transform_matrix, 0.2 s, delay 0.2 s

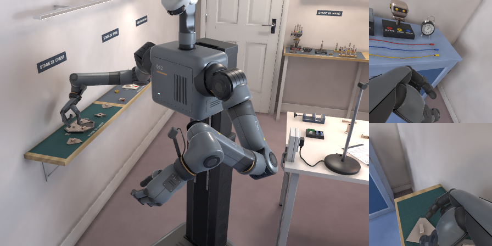R 259 -610 86, 5 60 -80, 96 -24 -12, 19, tips 17 22 123, 26 71 125, 6 43 75, -13 40 67. L 517 284 306, 3 -82 -57, -90 -27 34, 8, tips 16 -29 123, 25 -63 125, 6 -44 75, -13 -40 67. Base. Camera 959 888 887, -63 -63 -46, -70 71 1
right matrix: 0.266 0.962 0.054 0.259 0.764 -0.245 0.597 -0.610 0.588 -0.118 -0.801 0.086; gripper: 0.019; thumb: 0.017 0.022 0.123; index: 0.026 0.071 0.125; middle: 0.006 0.043 0.075; ring: -0.013 0.040 0.067
left matrix: 0.431 -0.902 0.034 0.517 -0.505 -0.272 -0.819 0.284 0.748 0.336 -0.572 0.306; gripper: 0.008; thumb: 0.016 -0.029 0.123; index: 0.025 -0.063 0.125; middle: 0.006 -0.044 0.075; ring: -0.013 -0.040 0.067
base: 0.000 0.000 0.000

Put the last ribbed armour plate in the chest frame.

right matrix: 0.138 0.989 -0.046 0.263 0.781 -0.081 0.619 -0.603 0.609 -0.121 -0.784 0.066; thumb: 0.016 0.022 0.123; index: 0.025 0.071 0.125
left thumb: 0.016 -0.030 0.123
